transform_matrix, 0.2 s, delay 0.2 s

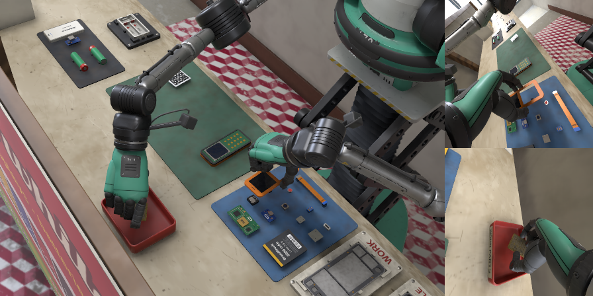R 688 -14 36, 11 -6 -99, 52 85 1, 21, tips 17 21 106, 17 72 107, 6 44 69, -10 41 61, -21 39 56. L 426 79 69, -1 -1 -100, -8 100 -1, 45, tips 15 -16 124, 24 -76 125, 6 -76 125, -10 -43 57, -21 -41 52. Base. Camera 927 532 886, -42 -51 -75, -81 59 5
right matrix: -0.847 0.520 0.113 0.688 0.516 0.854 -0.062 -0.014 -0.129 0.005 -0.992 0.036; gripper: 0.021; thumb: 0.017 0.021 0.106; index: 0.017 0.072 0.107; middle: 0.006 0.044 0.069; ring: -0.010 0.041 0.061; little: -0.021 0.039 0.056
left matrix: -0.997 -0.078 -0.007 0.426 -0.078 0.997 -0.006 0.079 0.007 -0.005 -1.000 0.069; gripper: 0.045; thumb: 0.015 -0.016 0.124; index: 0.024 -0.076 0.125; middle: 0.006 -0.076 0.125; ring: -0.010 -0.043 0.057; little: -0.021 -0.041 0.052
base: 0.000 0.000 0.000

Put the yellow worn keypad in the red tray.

right matrix: -0.853 0.508 0.117 0.684 0.505 0.861 -0.061 -0.010 -0.131 0.007 -0.991 0.005; gripper: 0.019; thumb: 0.017 0.022 0.106; index: 0.017 0.069 0.107; ring: -0.010 0.041 0.062
left gripper: 0.031; thumb: 0.016 -0.023 0.123; index: 0.024 -0.073 0.125; middle: 0.006 -0.073 0.124
